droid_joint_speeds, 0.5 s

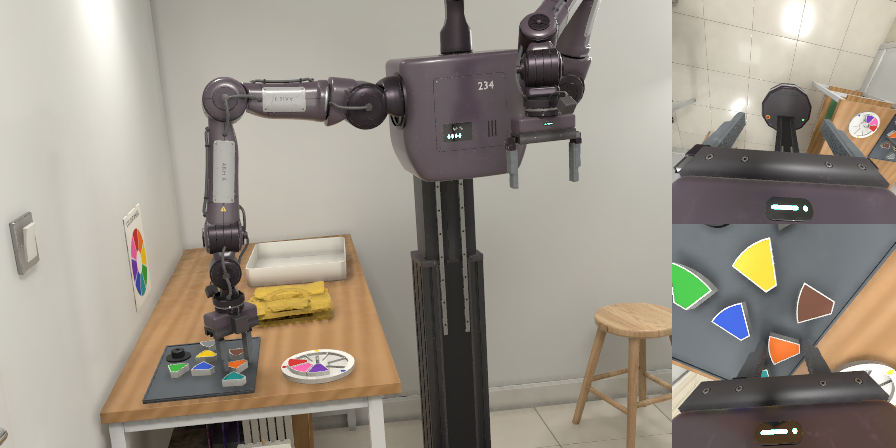R joints -2 100 -76 97 -12 4 62, 138 -566 26, 0 0 -100, -50 87 0, 51. L joints 159 11 -136 123 -31 44 -163, 372 55 402, 0 0 -100, 0 -100 0, 110. Torso joints 832. Base. Camera 1740 -552 678, -96 14 -22, 16 98 -8

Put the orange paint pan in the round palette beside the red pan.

[0.00, 0.00, 0.00, 0.00, 0.00, 0.00, 0.00, 0.63, 0.00, 0.00, 0.00, 0.00, 0.00, 0.00, 0.00, 0.00, 0.000, 0.000, 0.000, 0.000]
